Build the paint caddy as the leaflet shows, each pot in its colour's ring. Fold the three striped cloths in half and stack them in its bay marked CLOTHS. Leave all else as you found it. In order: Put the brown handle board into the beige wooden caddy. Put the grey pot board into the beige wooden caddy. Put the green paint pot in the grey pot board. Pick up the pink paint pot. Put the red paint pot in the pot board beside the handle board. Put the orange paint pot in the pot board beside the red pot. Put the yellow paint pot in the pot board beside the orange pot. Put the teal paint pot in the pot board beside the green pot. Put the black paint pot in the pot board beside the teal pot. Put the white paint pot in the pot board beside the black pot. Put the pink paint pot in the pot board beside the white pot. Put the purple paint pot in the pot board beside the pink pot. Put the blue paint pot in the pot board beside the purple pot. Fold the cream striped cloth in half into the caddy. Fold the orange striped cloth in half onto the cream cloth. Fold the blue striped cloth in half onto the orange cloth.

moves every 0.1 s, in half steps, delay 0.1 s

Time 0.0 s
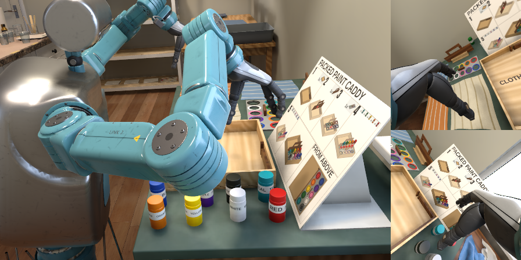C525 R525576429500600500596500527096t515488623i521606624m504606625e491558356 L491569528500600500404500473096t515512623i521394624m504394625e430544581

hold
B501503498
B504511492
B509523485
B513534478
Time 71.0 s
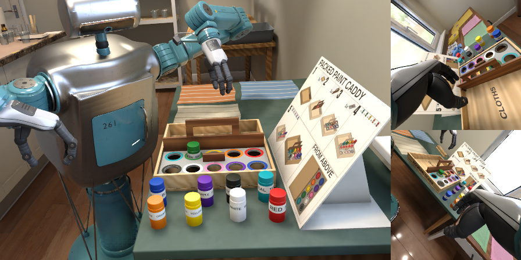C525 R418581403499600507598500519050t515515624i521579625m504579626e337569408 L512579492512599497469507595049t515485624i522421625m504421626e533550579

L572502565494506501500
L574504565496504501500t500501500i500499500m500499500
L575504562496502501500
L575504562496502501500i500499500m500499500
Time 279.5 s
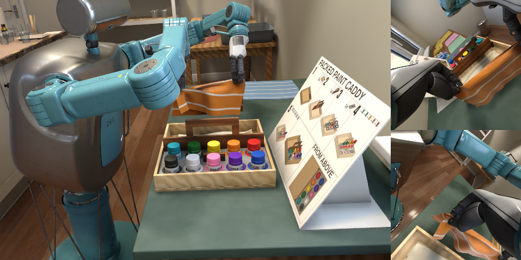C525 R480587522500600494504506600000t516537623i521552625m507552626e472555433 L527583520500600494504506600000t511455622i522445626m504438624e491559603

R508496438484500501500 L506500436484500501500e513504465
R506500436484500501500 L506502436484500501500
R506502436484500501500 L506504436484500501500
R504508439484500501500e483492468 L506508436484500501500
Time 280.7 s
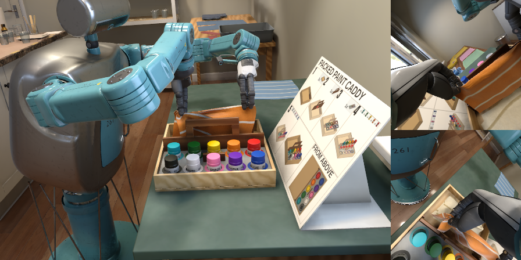C525 R482594483499592462504538592000t516537624i521552625m507552626e462554414 L529591480498592461503539592000t511455622i522445626m504438624e498571581

R498510478492500501500 L498508478
L500504490496500501500
L499502496498500500500
hold
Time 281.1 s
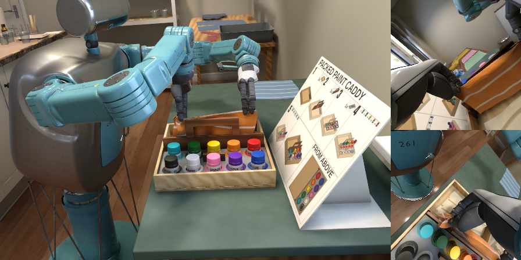C525 R482596478498591458503542591000t516537624i521552625m507552626e461555411 L529592475498590457504543590000t511455622i522445626m504438624e498573578

hold
hold
R500500500
hold
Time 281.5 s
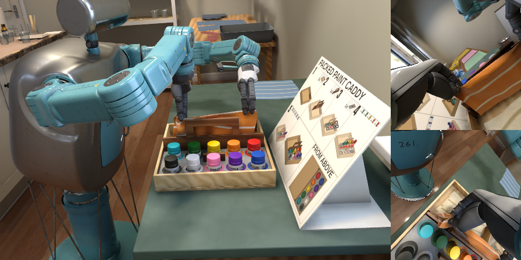C525 R482595479498591458503542591000t516537624i521552625m507552626e461555412 L528592475498590457504543590000t511455622i522445626m504438624e498573578

hold
hold
hold
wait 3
R503512504 L503514506
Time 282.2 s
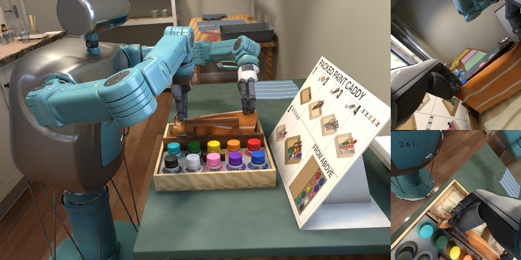C525 R482595479498591458503542591000t516537624i521552625m507552626e461555411 L528592476498590457504543590000t511455622i522445626m504438624e498573578

R506522509 L506524511
R507522515 L505522519
R503514520 L502514524502500500500
R500510522 L501510528
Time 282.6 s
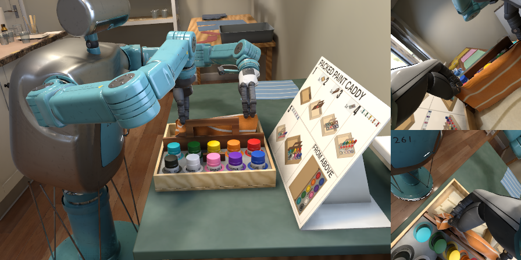C525 R483599481498591458503542591000t516537624i521552625m507552626e462556413 L529596479498591458504542590000t511455622i522445626m504438624e498575580

R501510520 L503510528
R501510520e508496513 L503510528
R501510520 L500510526
R501510520 L500512524
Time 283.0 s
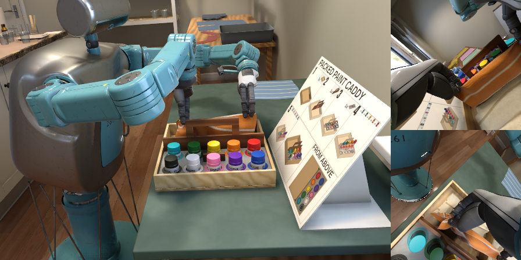C525 R483601485498591458503542591000t516537624i521552625m507552626e464556416 L530598484498591458504542591000t511455622i522445626m504438624e497577585

R501512520 L502514522
R501514518 L501516520
R501516518 L501516520
R501516516 L502516522
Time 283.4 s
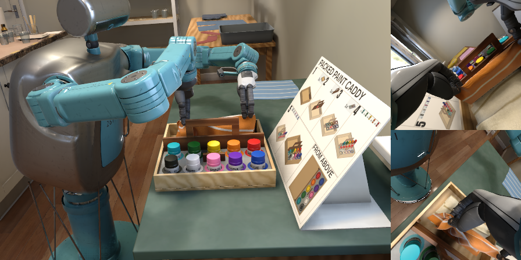C525 R483604489498591458503542591000t516537624i521552625m507552626e467557419 L530601489498591458504542591000t511455622i522445626m504438624e496579589

R501514518 L502518522
R501516520 L502520522e493506519
R501520520 L500522522
R501522520 L502524522
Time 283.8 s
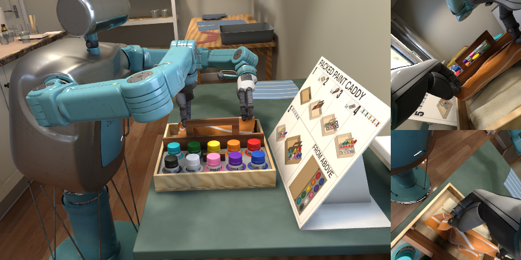C525 R483607493498591458503542591000t516537624i521552625m507552626e468558423 L530605494498591458504542591000t511455622i522445626m504438624e495582593

R501522520 L502526522
R501522518 L501524520
R500520514 L501522518
R500518512 L500522514
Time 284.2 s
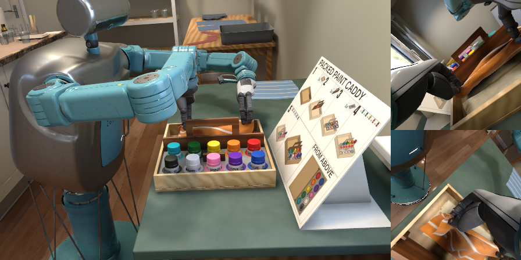C525 R483612498498591458503542591000t516537624i521552625m507552626e470561426 L530610498498591458504542591000t511455622i522445626m504438624e493584597

R500516512 L500520514
R499510508 L500512510
R500504502
hold
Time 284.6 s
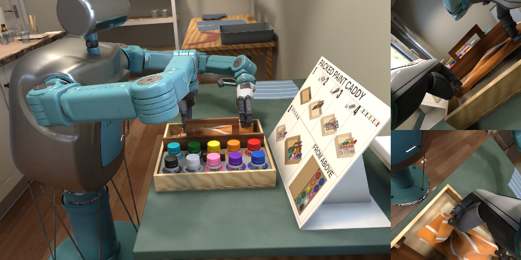C525 R483615500498591458503542591000t516537624i521552625m507552626e472562428 L530614501498591458504542591000t511455622i522445626m504438624e492587599

hold
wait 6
Rt502525489i498482492m498490495 L502500500498500500500t507481491i498519491m500506498
R500500502500502498500t501516494i499491496m498496497 Lt505491496i498511495m500504499
Rt500502499i500504499m498505499 Lt505505501i500499498m500502500
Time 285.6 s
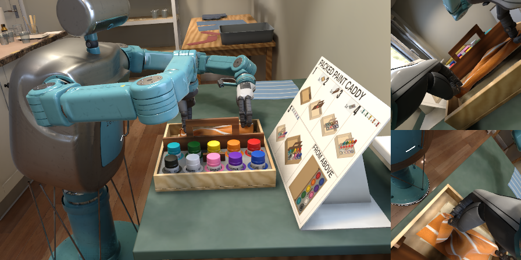C525 R483615499498591458503542591000t516537624i521552625m506552626e471562428 L530614501498591458504542591000t511455622i521445626m504438624e492587599

R498500502500500500500t500500501i500505500m500505500 L500500498t506511503i502496500m500502501
R498500500502500502500t500493501i500511500m500511500 L499500496502500500500t506517503i502490500m500497501
R500498500504500499500t500495501i500507500m500506500 L499500496504500499500t503512502i501493501m500498501
R500498500506500499500t500492500i500509500m500508500 L500500498504500499500t501510500i501491500m500494500
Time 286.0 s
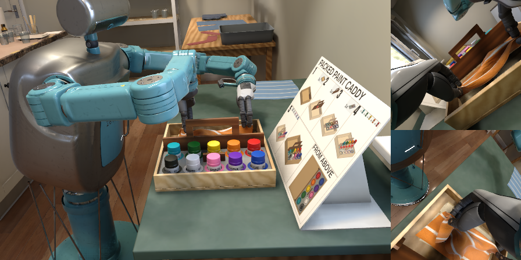C525 R483615500498591458504542591007t515536624i521557625m504558625e471562428 L530614500498591458504542591009t515465624i521441625m504439625e492587599

R500498500t500498500i500502500m500502500 L500500498504500499500t500502500i500498500m500498500
R500496498504500501500t500494500i500506500m500506500 L499500496506500501500t499505500i500494500m500493500
R500494498506500499500t500497500i500502500m500502500 L499498496t499502500i500498500m500497500
R500494500506500499500t500492500i500507500m500507500 L499498496504500499500t500507500i500493500m500493500
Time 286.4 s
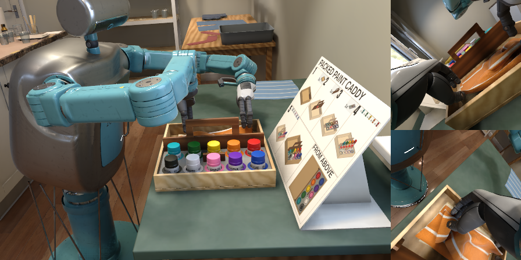C525 R483614500498592461504539592020t515530624i521565625m504564625e471563426 L530614500498592461504539592024t516473624i521434625m504434625e493586598

R500492500504500499500t500497500i500502500m500502500 L499498496506500499500t500502500i500498500m500498500
R500488500506500501500t500493500i500506500m500507500 L499496496508500499500t500507500i500493500m500494500
R500486498508500501500t500498500i500502500m500502500 L499492496508500499500t500502500i500498500m500498500
R500484498512500498500t500493500i500507500m500507500 L499488496510500500500t500507500i500493500m500493500
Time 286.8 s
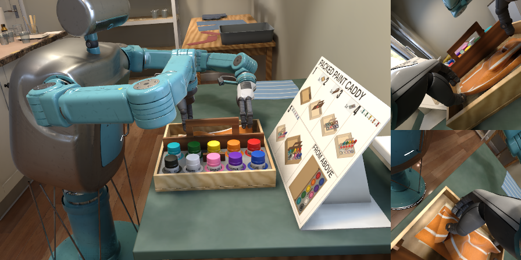C525 R483613500499594465504535594031t515524624i521570625m504570625e470563424 L530613499499594465504535594034t515478624i521429625m504428625e494584596

R500482500514500498500t500498500i500502500m500502500 L500484498514500500500t500502500i500498500m500498500
R500478502516500499500t500493500i500507500m500507500 L500478500516500499500t500507500i500493500m500493500e508460487
R501476504518500501500t500498500i500502500m500502500 L501476504518500499500t500502500i500498500m500498500
R501476504520500499500t500493500i500507500m500507500e486502474 L501472506520500499500t500507500i500494500m500493500
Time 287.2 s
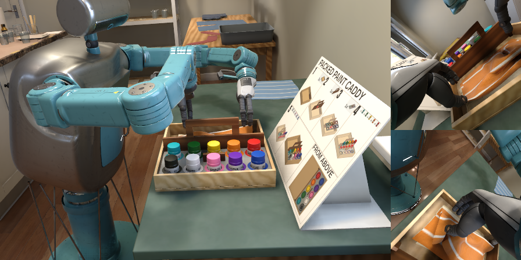C525 R483609500499597475505525597042t515519624i521575625m504575625e468564420 L530610499499597474504526597045t515483624i522423625m504423625e495578594

R501476504522500498500t500498500i500501500m500502500 L501470506522500498500t500502500i500499500m500499500
R501476504522500498500t500493500i500506500m500507500 L501470504524500500500t500506500i500494500m500495500
R501478504522500500500t500494500i500505500 L501474504524500500500
R500484502518500499500 L500480502518500499500
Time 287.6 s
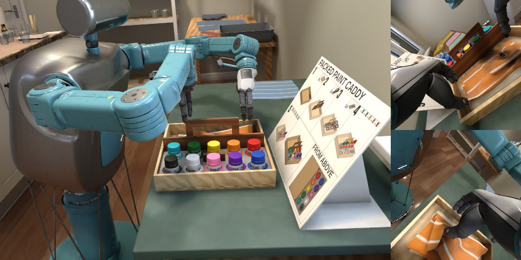C525 R483604502500600490505510599052t515514624i521580625m504581625e465566415 L530604501499599490504510599054t515488624i522418625m504418625e497569589

R500490500512500500500 L500486502512500498500
R500494500506500499500 L500492502
hold
hold
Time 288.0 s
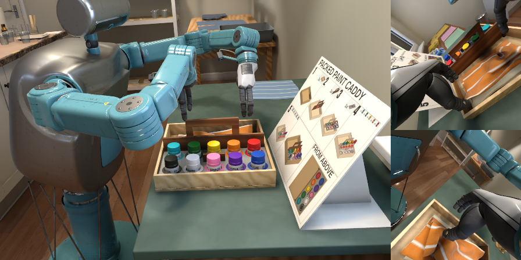C525 R483601502501600500505500600062t515509624i522585625m504585625e463568412 L530601502500600500504500600061t515491624i522415625m504415625e497564585

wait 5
R500502500498498500500t500501500 L498502498
R500502498t500503500i500498500m500498500 L497504496t500499500i500501500m501501500
R501504494494496501500t501505500i499497500m500499500 L497506494
R503506491492496499500t500503500m500498500 L496508490t500498500i500503500m500502500
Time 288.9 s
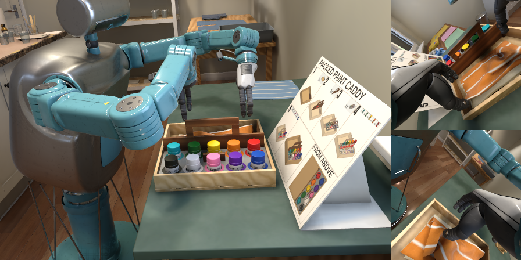C525 R483601502501600499504501600061t515509624i522585625m504585625e463568412 L530601501500600499504501600061t515491624i522415625m504415625e497564585

R503508491490494500500t500501500i500499500m500499500 L494510489t501495500m500501500
R500508490488494500500t500505500i500497500m500498500 L494512487t500498500m500502500
R502508488488494498500t500502500i500498500m500498500 L494512487t500497500i500502500
R502510488488494498500t500504500i500495500m500495500 L492512487t500494500i499505500m500503500
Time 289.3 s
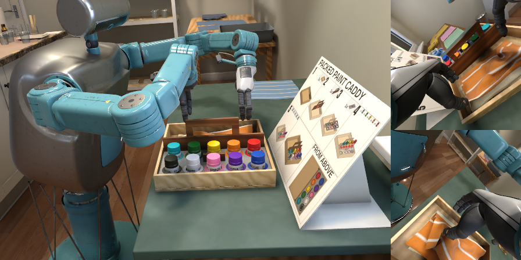C525 R484603500501600492500508600055t515513624i521582625m504583625e464567413 L529603499500600499504500600055t515488624i522417625m504417625e497565584

R502512488488492500500t500504500i500495500m500495500 L492512487t500499500i500501500m500501500
R502510489486492500500i500495500m500493500 L494512487t500495500i500503500m500502500
R502510489486494498500t500504500i500495500 L494514487t500501500i500501500m500502500
R502510488488494498500t500506500i500495500m500495500 L494514487t500499500i500502500m500503500
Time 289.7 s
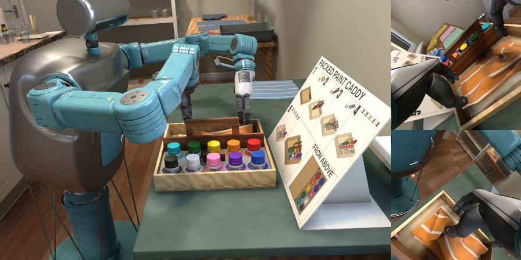C525 R484605497502598482495518598044t515518624i521576625m504577625e465566415 L527606496500600499504501600050t515485624i521420625m504419625e497566583

R502510488488492500500t500504500i500495500m500495500 L494512487t500498500i500502500m500501500e502498489
R502508488488492500500t500506500i500495500m500495500 L493512485t500493499i500505499m500502499
R500508488488494498500i500495500m500495500 L492512487t500499500i500501500m500501500
R500510488488494498500t500506500i500495500m500495500 L492512487t500496500i500503500m500503500
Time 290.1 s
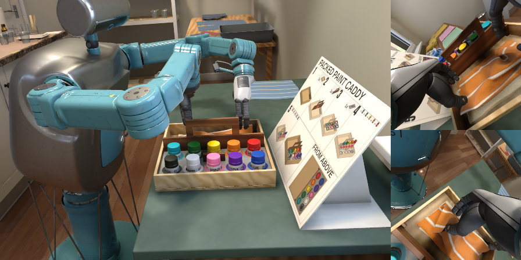C525 R485607494504596474490527596033t515523624i521570625m504571625e466565417 L526609493500600500504500600044t515482624i521423625m504422625e498567581

R502512488488494500500i500495500m500495500 L494512487t500501500i500500501m500502500
R504510489486494500500t500506500i500495500m500495500 L494514489502500502500t500499500i500502500m500501500
R502510489486492498500i500495500m500495500 L494516491t500494499i500505499m500502499
R500510488488492498500t500504500i500495500m500495500 L495516493500500500500t500501500i500501500m500502500
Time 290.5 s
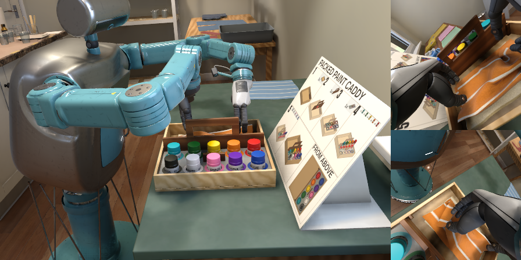C525 R485609491506593465486536592021t516529624i521564625m504565625e467564419 L525612491500600500504500600040t515480624i521425626m504424625e498568579

R502512488488494500500t500504500i500495500m500495500 L495516495
R502512489488494500500t499504500i500495500m500495500 L495516495
R500518490492494499500t499505500i500495500m500495500e501496504 L495518497i500499500
R501526492494496499500t500505500i500494500m500495500 L495520497
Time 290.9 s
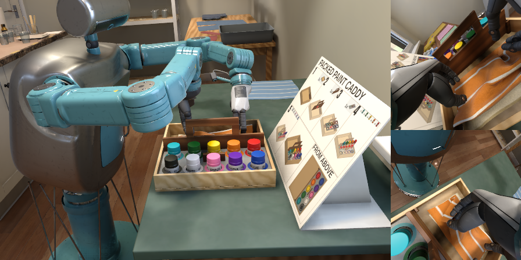C525 R486611488509590457481544588010t515534625i521558626m504559625e468563421 L524615489500600500504500600039t515480624i521426626m504426625e498570578

R501528494t500505500i500494500m500495500 L498518498
R501528496t500505500m500495500 L498514498
R501522496t500505500i500494499m500494500 L498510500
R500514498t500506500i500495499m500494500 L498506500
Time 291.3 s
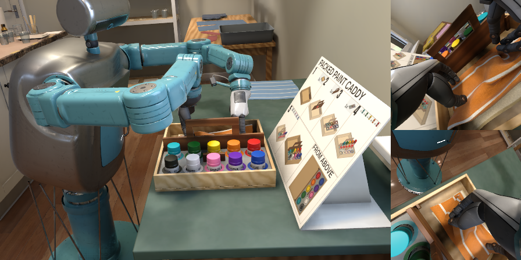C525 R486617487510588454480547586000t515539625i521552626m504553626e468565421 L523619489500600500504500600040t515481624i521426625m504426625e498571578

R500508500t500506500 L500504500
Rt500507499
Rt501507497i500495498m500497498
Rt501513496i499492497m501496498
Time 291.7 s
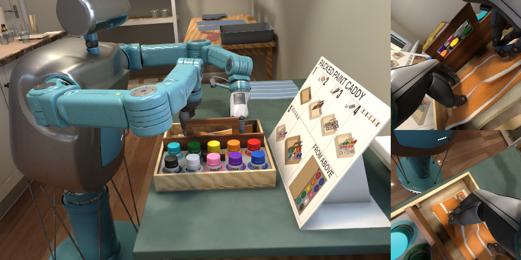C525 R486619486510588454480547586000t514541626i521550625m504548626e468566421 L523620489500600500504500600040t515481624i521426625m504426625e498572578

Rt502518494i498489496m501494497
Rt502519494i498490496
R500500498 L500502500
Ri500489495 L500504500
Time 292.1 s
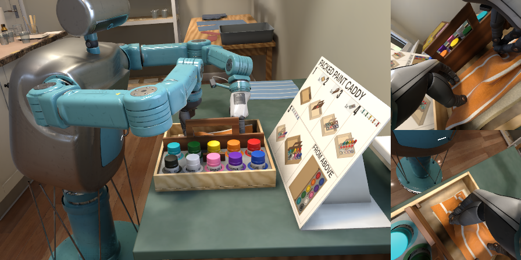C525 R486619486510588454480547586000t514542626i520549625m504547626e468566421 L523620489500600500504500600040t515481624i521426625m504426625e498572578

R500502500 L500506500
R500502500
L500504500
Ri496490496 L500504500
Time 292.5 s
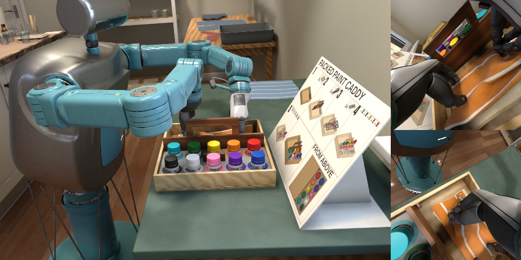C525 R486619486510588454480547586000t514543625i523548625m504547626e468566420 L523621489500600500504500600040t515481624i521426625m504426625e498573578

R500502500 L500504500
L500504500
Ri499488495 L500504500
R500500498 L500504500
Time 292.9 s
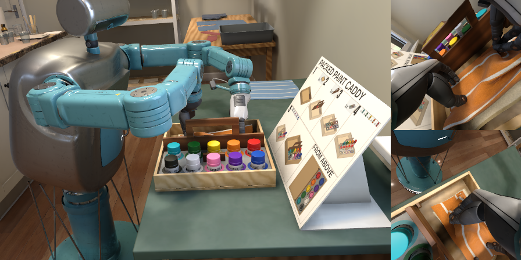C525 R486620486510588454480547586000t514543625i520550625m504547626e468566420 L523621489500600500504500600040t515481624i521426625m504426625e498573578

L500504500
R500502498500502500500 L500506500
R498502498500504498500
R496500499500506498500 L500506500
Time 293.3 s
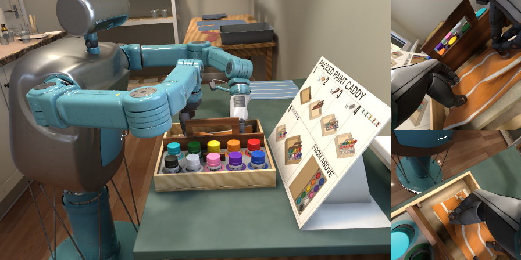C525 R486620486510588454480547586000t514543625i521549625m504547626e468566420 L523622489500600500504500600040t515481624i521426625m504426625e498573578

R493500497500510500500
R491502493500514500500 Li500499500
R489502494500516500500 Lm499499501
R487500494500516500500
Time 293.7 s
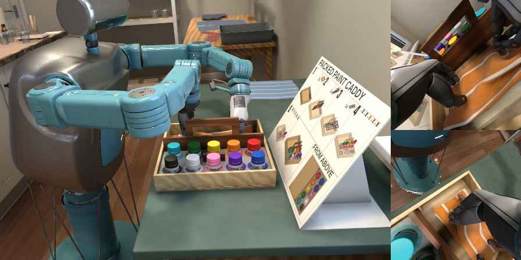C525 R484620485507588454487547587000t514543625i521549625m504547626e467566419 L523622489500600500504500600039t515481624i521426625m504426625e498574578

R487498494500516500500
R489500494500516500500
R489500494500516500500 Lm500498500
R487500494500516500500 Lm500498501
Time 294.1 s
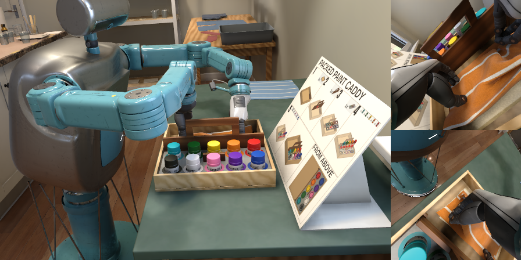C525 R481620484502588453498547588000t514543625i521549625m504547626e466566416 L523622489500600500504500600039t515481624i521426625m504427625e498574578

R487500494500516500500t501501499i500501500m500503499 Li500498501
R489500494500516502500t501500499i501502501 Lm500498501
R489500494500514502500t501500499m499503500
R487500494500514500500t501502498i501499499 Li500498500
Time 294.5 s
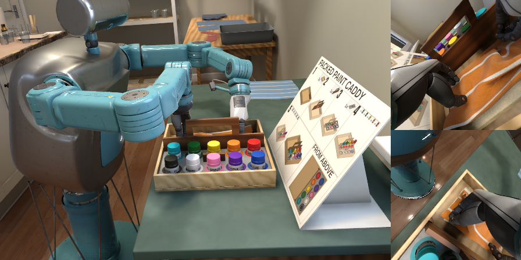C525 R479620482496588453508547588000t514542625i521552626m504550625e465566414 L523622489500600500504500600040t515481624i521426626m504426625e498574578

R489500494500514500500t500503499i500497499m500499500 Lm500498501
R491500495500512500500t501504499 L500504500
R493502497500510500500t501505499i499497499
Rt501504499 Lm500497500
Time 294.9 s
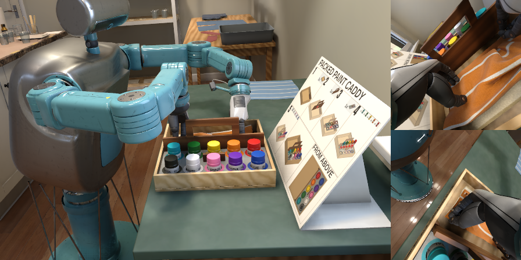C525 R476620481491588454517547587000t514542624i522551626m504550626e463565412 L523622489500600500504500600040t515481624i521426625m504426625e498574578

R500500498500502500500t501503499i499498499
Ri500498499
R500500500
Rt501504499m500499499 Lm500499501
hold
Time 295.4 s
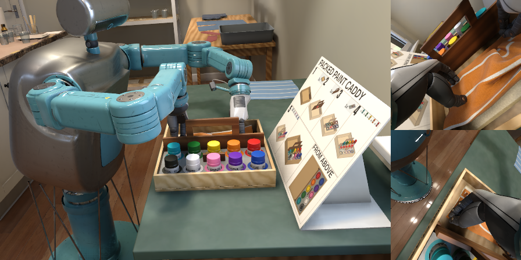C525 R475620481490588454519547586000t514542624i522551625m504550625e463565412 L523622489500600500504500600041t515481624i521425625m504425625e498574578

hold
Li501499500
hold
hold
hold
Lm500499500
Li499500500
hold
hold
hold
Lm499500501
hold
Li501500500
hold
hold
Lm500499500
hold
hold
hold
hold
Lm501499500
Li499500500
hold
Lm500499501
Li500500501
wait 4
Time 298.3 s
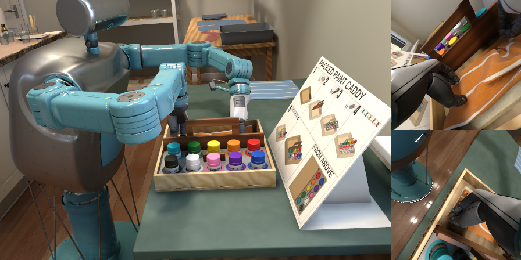C525 R475620481490588454519547586000t514543624i522552626m504550625e463565412 L523622489500600500504500600040t515481624i521426626m504426626e498574578

hold
Rt500503498 Li500499499
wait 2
R502490502500494500500 Lm499499500
R505480505500488500500t501504499
R514476512500482500500
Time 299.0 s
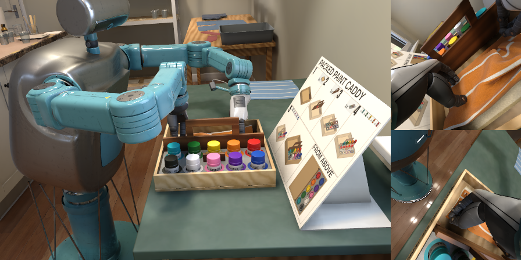C525 R476618481492588454516547587000t514542624i522551625m504550625e463565412 L523622489500600500504500600040t515481624i521425625m504426625e498574578

R521480515500478502500
R527490518500476500500
R528498520500474500500
R527508518500476500500 Li500500501
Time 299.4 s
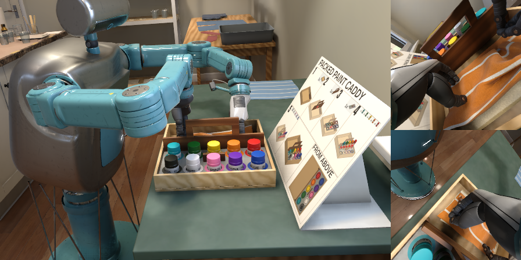C525 R480615484498588453504547588000t514543624i522551625m504550625e466564416 L523622489500600500504500600040t515481624i521425625m504426625e498574578

R525516514500480500500 Lm500499501
R513522508500484500500
R504522501500488500500
R500520500 Lm501500500
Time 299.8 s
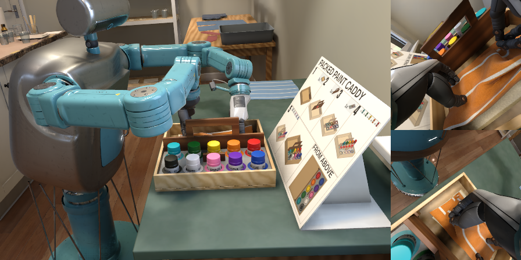C525 R485619487505588453489547588000t514543624i522551625m504550625e468566421 L523622489500600500504500600040t515481624i521426626m504426625e498574578

R500516500t501504499i499496499m500497500
R500512500t501511498i499491497m500493499
R500510500t502516496i498487496m501492498 Lm500499500
R498506498500502500500 Li500500499
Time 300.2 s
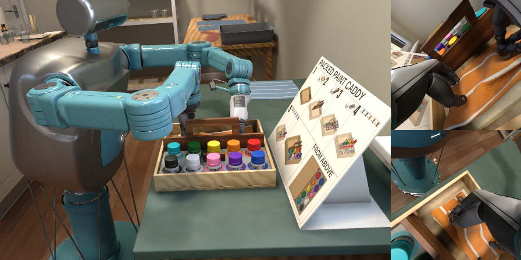C525 R485622487506588453488547587000t514543625i522550625m503548626e469568421 L523622489500600500504500600040t515481624i521426626m505426625e498574578

R497502496500504500500t503516495i498488495
R495500495500506500500
R493500495500508500500t503517494
R491500493500510500500i497491496
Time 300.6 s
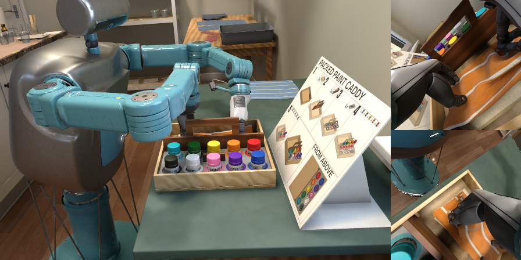C525 R484622487505588453490547588000t514543625i523547625m504548626e468569420 L523622489500600500504500600040t515481624i521426625m504426625e498574578

R488500492500510500500
R488500492500510500500 Li500500501
R491500493500510500500
R491500493500512500500
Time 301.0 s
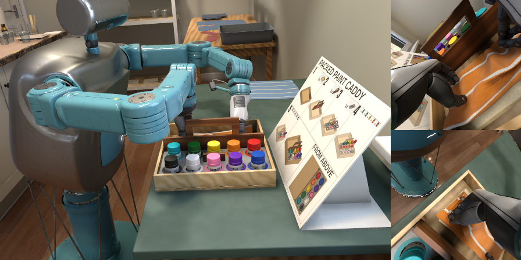C525 R481622485501588453497547588000t514543625i522547625m504548626e467568418 L523622489500600500504500600040t515481624i521426625m504426625e498574578

R490502491500512500500 Lm499499501
R488502492500510500500
R488500492500510500500e494492491
R488500492500512500500 Li500499500
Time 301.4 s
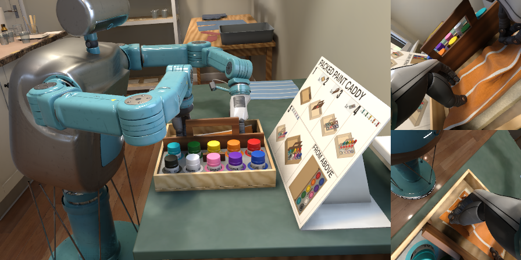C525 R479622484498588453505547588000t514543625i522547625m504548626e466568416 L523622489500600500504500600040t515481624i521426626m504426625e498574578

R490500491500512500500
R491500493500510500500
R491500493500508500500
R493502495500506502500 Lm500499500
